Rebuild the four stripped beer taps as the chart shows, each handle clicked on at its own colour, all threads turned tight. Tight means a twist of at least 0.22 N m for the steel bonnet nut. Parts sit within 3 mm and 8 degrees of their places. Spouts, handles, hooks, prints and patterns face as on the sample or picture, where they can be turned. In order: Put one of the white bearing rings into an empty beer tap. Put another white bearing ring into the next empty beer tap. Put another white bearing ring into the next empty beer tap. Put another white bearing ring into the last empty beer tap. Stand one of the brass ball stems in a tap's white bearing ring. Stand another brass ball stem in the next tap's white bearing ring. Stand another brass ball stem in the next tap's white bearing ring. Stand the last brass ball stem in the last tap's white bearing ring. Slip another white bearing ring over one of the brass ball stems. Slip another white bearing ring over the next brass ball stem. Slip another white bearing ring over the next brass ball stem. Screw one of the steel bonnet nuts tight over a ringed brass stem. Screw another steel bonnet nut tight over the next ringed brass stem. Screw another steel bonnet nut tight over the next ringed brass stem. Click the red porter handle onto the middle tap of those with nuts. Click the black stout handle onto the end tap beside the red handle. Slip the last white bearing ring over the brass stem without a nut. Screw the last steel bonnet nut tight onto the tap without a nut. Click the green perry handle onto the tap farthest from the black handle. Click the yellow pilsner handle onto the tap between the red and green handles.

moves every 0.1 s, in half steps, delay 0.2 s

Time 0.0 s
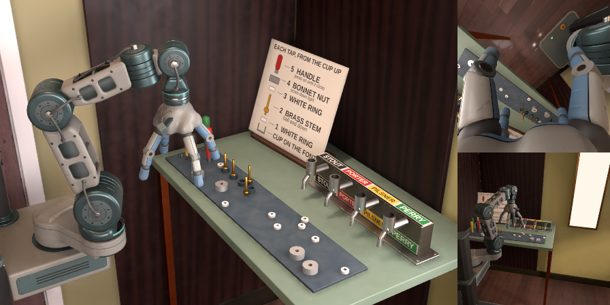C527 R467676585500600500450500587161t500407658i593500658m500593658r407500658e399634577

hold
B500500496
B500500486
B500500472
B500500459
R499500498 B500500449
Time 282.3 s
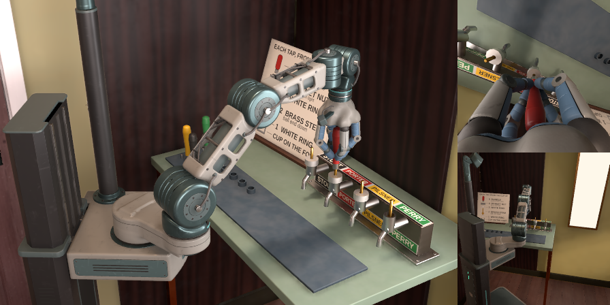C527 R567697634501600500482500598011t500487657i515500657m500517656r485500657e511641590

Ri473502482r527502482
Ri473502482r527502483
Ri473502482r527502483
R500502500t500523485i464502472m500462471r536502473
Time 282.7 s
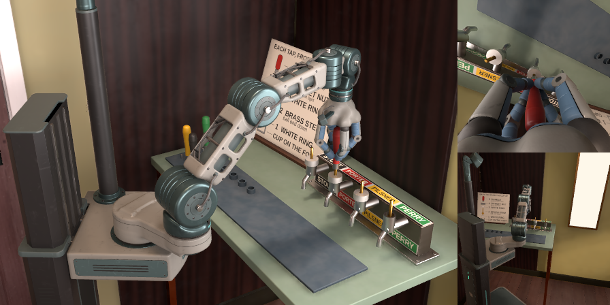C527 R567697634500600500482500598011t500487657i515500657m500517656r485500657e511640590

R500506500t500527481i459502466m500458465r540502467
R500510500i459502465m500457464r541502466
R500514500t500528481i458502464m500456463r542502465
R500518500t500528480i457502462m500455461r542502463
R500522500t500529480i457502462m500455460r543502462
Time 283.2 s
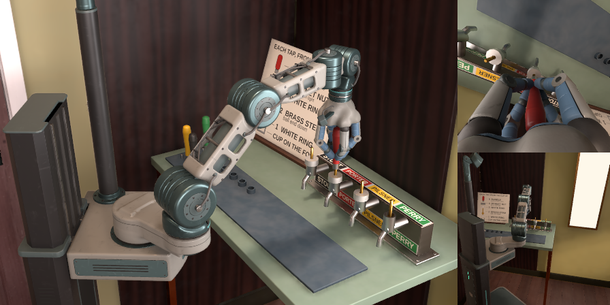C527 R567697634501600501482500598010t500487656i514500656m500517656r486500656e511642590

R500526500t500530478m500456463
R501500502498500501500t500531477i456500461m500455462r544500461
hold
hold
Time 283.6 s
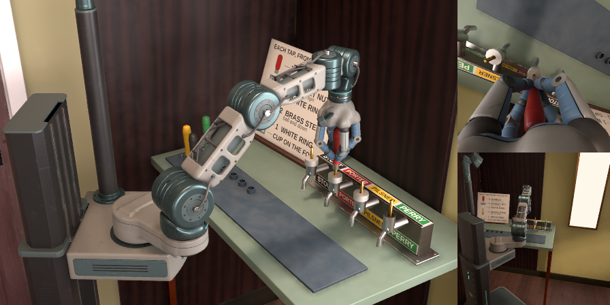C527 R567697633502600501482499598010t500488656i514500656m500516656r486500656e511642590

hold
hold
hold
R498500501498500501500
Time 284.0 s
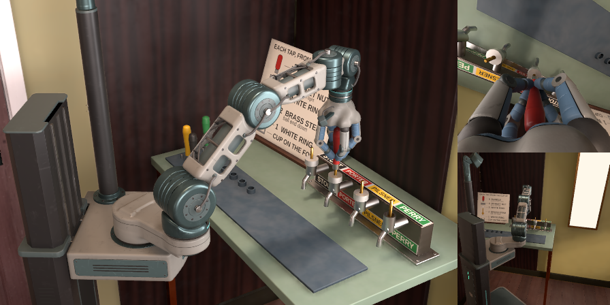C527 R567697634501600500482500598010t500488656i514500656m500516656r486500656e511642590

R498498501
hold
R498496501
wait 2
R500500500
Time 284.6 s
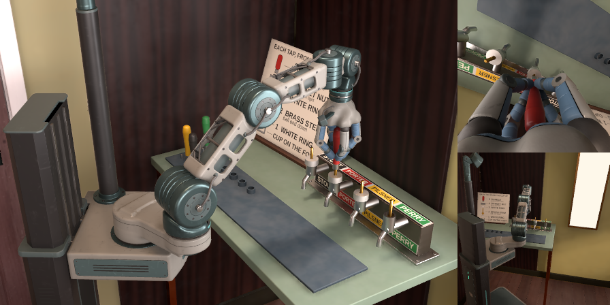C527 R567697634500600500482500598010t500488656i514500656m500516656r486500656e511641591

hold
hold
hold
R498498501t500520488i470500480m500470480r530500480
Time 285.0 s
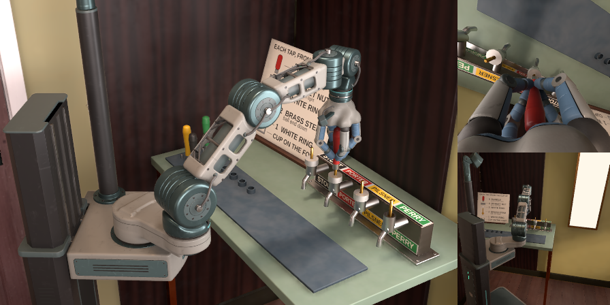C527 R567697634500600500482500598010t500488656i514500656m500516656r486500656e511641591

Rt500504498i494500497m500494497r506500497
R498496501t500498500i502500500m500502500r498500500
Rt500496500i504500500m500504500r496500500
Rt500491500i508500500m500508500r493500500
Rt500485500i514500500m500514500r486500500
Ri511500500m500509500r488500500
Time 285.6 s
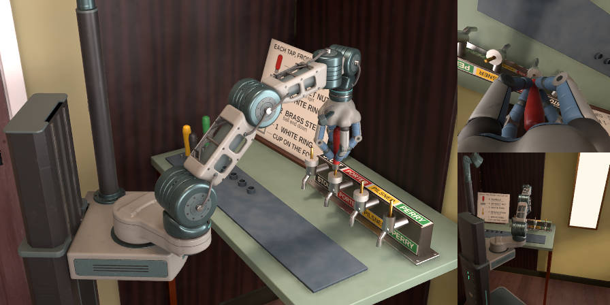C527 R567697634500600500482500598019t500483657i519500657m500521657r481500657e511641591

Rt500493501m500505501r492500501
Ri502500501
hold
Rr501500500
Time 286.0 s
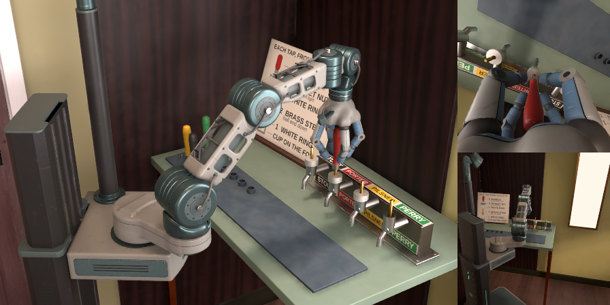C527 R567697634500600500482500598041t500471658i529500657m500530657r470500658e511641591

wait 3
R500494500
R500480500
R500462500
R503440500
R503426500e468434546
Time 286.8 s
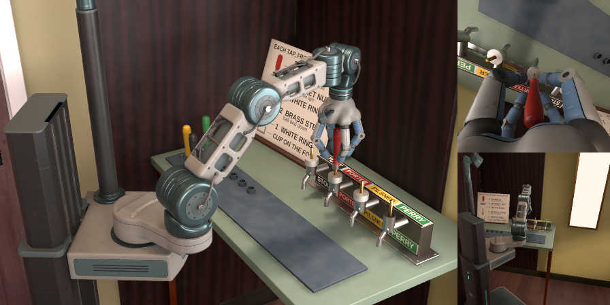C527 R567695634500600500482500598040t500471658i529500658m500530658r471500658e511639591

R497418503e473456553
R491414508e492488538
R483428511500502500500
R467454519498504501500
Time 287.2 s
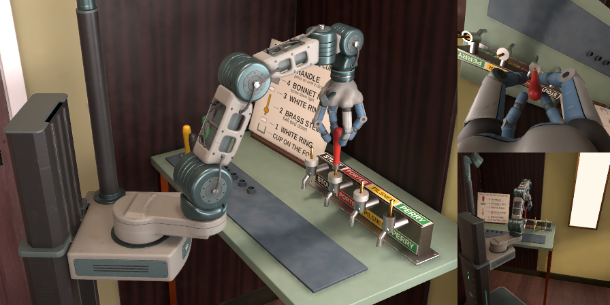C527 R567681634500600500482500598040t500471658i529500658m500530658r471500658e505627599

R438472545498508501500
R418486558500510500500
R410496560500510500500
R408502561500512500500
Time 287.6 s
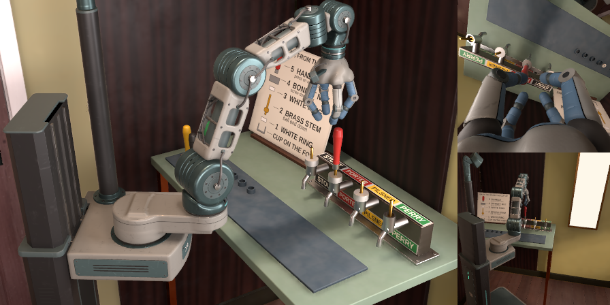C527 R557669641500600500486500599040t500471658i529500658m500530658r471500658e498625602

R409506563498512501500
R409508563500512503500
R409512563501514502500
R408514561501514502500
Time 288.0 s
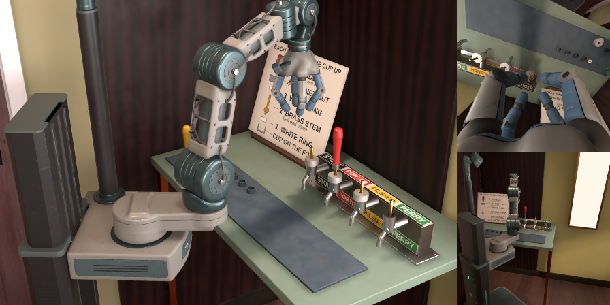C527 R537670654501600499495501600040t500471658i529500658m500530658r471500658e489622603

R410516560500514500500
R411518562500514500500
R411520562501516502500
R408524561501514502500
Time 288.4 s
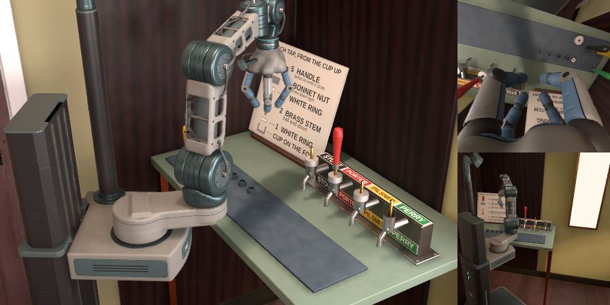C527 R517673668501600500505500600040t500471658i529500658m500530658r471500658e483621606

R411526562500514500500
R413526560500514500500
R413530560500514500500
R414534559500512500500
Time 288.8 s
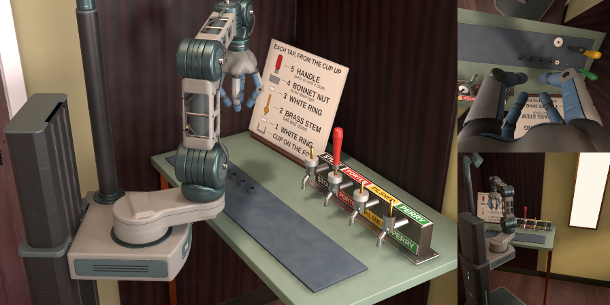C527 R500678679500600500515500599040t500471658i529500658m500530658r471500658e480621611

R417540557501512502500
R419548555501512502500
R427558549501512502500
R437564543501510502500
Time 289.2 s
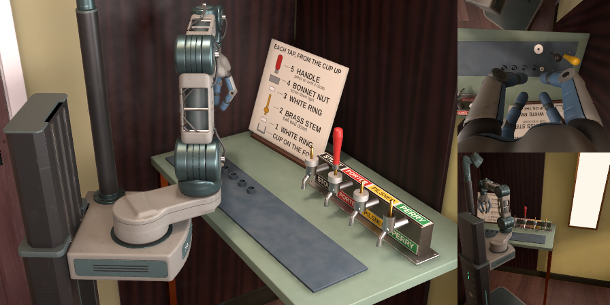C527 R481686692501600499525500597040t500471658i529500658m500530658r471500658e476622620

R457562530501508502500
R475556517
R491544508501502502500
R498528501
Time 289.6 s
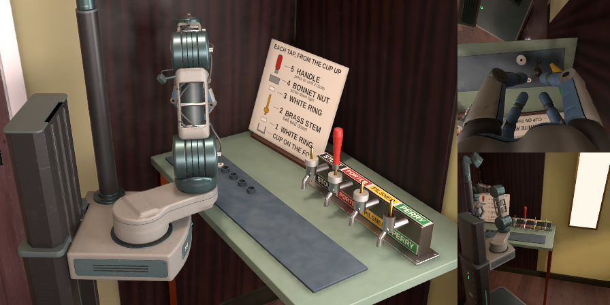C527 R467699701500600499533501595040t500471658i529500658m500530658r471500658e472623631

R502514499
hold
hold
R500502500
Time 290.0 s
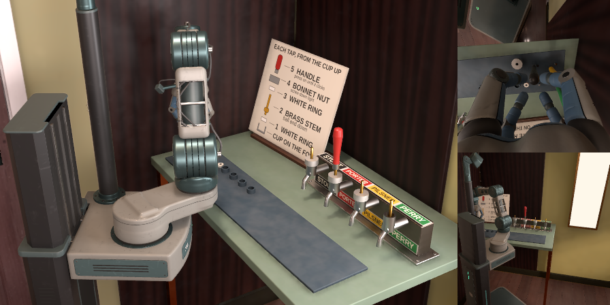C527 R466706702500600500533500594040t500471658i529500658m500530658r471500658e472623633

R500524500
R500548500
R500558500
R500558500
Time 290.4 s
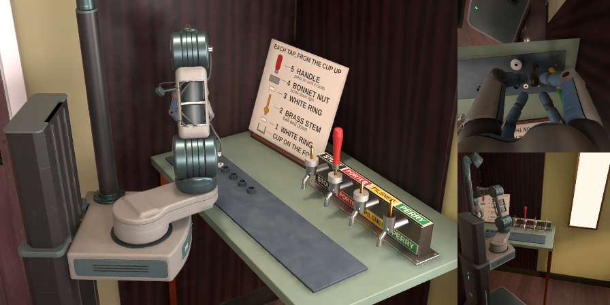C527 R466711703500600500533500594040t500471658i529500658m500530658r471500658e472624634

R500556500
R500552497
R500546497
R500538500
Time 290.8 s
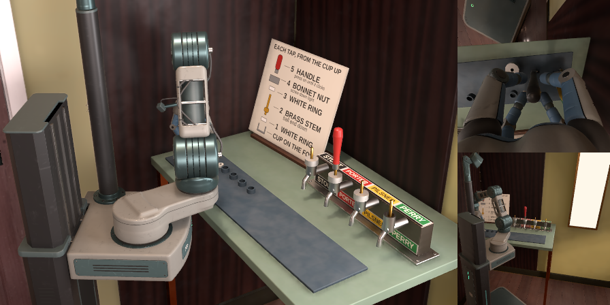C527 R466724702500600499533501594040t500471658i529500658m500530658r471500658e472626639

R500532500
R500524500
R502516499
R500508500
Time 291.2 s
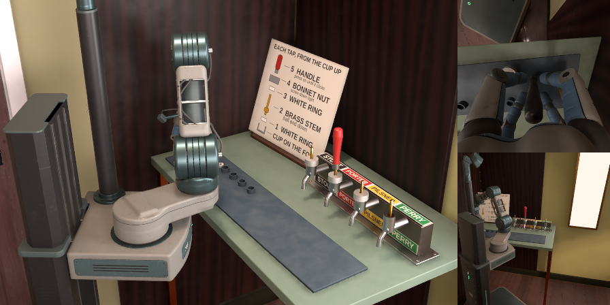C527 R466730702500600500533501594040t500471658i529500658m500530658r471500658e472627641

hold
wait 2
Rt500512500i487500500m500488500r512500500
hold
Rt500513500i487500500m500487500r513500500
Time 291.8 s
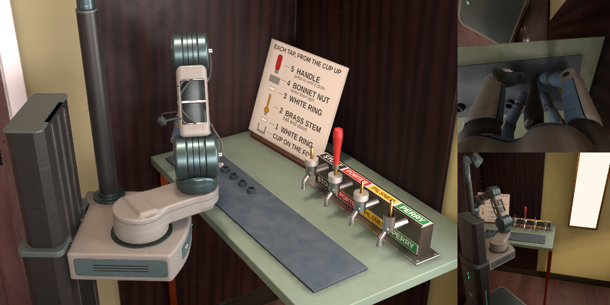C527 R466732703500600500533500594040t500471658i529500658m500530658r471500658e472627642

Rt500503499i496500498m500496498r504500498
Rt500509496i487500494m500487494r513500494
Rt500515492i477500487m500478487r522500487
Rt500519489i471500482m500472483r529500483
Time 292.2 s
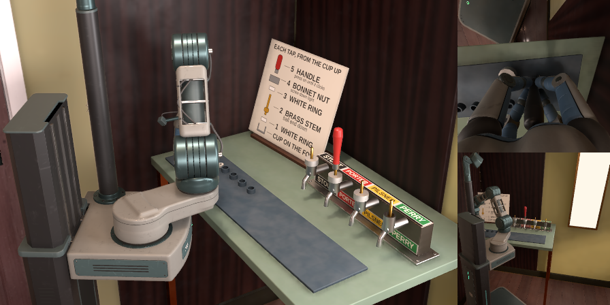C527 R466732702500600500533500594016t500483658i517500658m500518657r482500657e472627642

hold
Rr527500483
hold
hold
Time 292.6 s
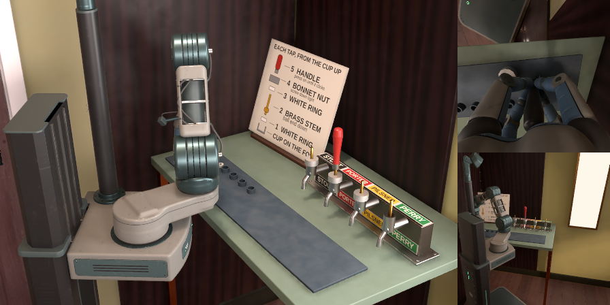C527 R466732702500600500533500594011t500486656i515500657m500516656r485500656e472627642

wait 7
R502494499
R502480499
R502458499
R503438497
R515422493
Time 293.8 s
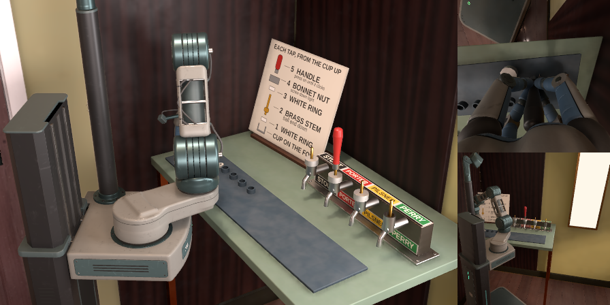C527 R466729702500600500533500594011t500486656i515500657m500516656r485500656e472627641

R530410483
R547410475
R560418469
R569430465
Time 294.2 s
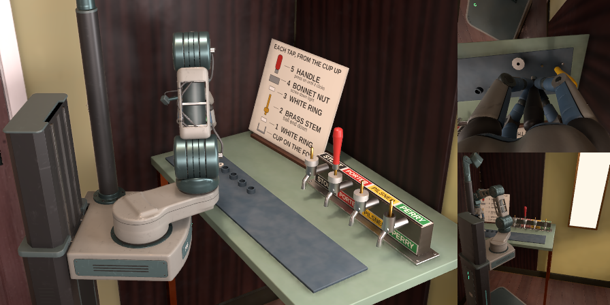C527 R471711700500600500533500594011t500486656i515500657m500516656r485500656e474624633

R577440461
R583448456
R587454455
R590462455
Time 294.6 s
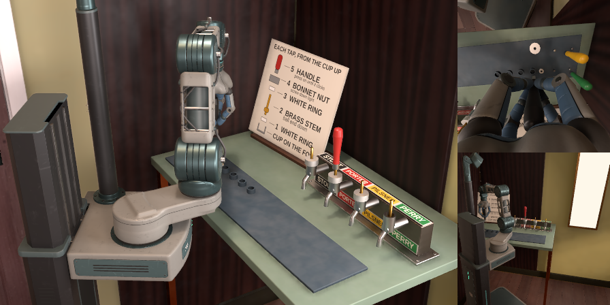C527 R486696692499600500533500594011t500486656i515500657m500516656r485500656e478622622

R590468455
R590474453e524502473
R592478451
R595482452
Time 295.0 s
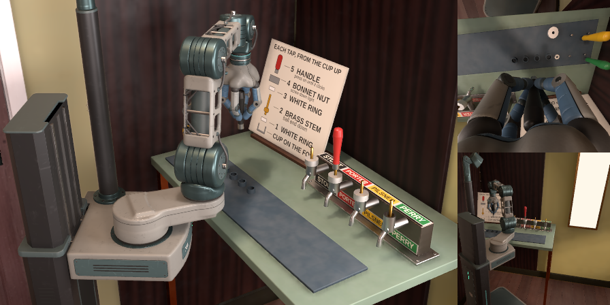C527 R508688681499600500533500594011t500486656i515500657m500516656r485500656e483622613

R593486453
R595490452
R596494450
R593500453
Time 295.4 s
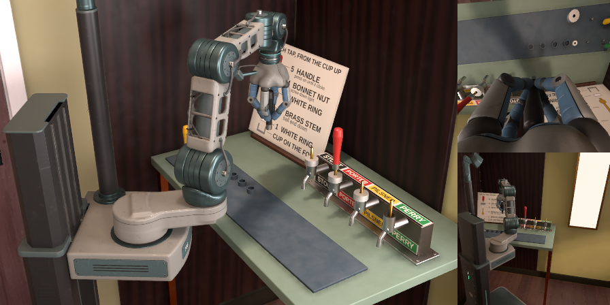C527 R529685670499600500533500594011t500486656i515500657m500516656r485500656e489623611

R587506455
R577514461
R562522468
R541524480
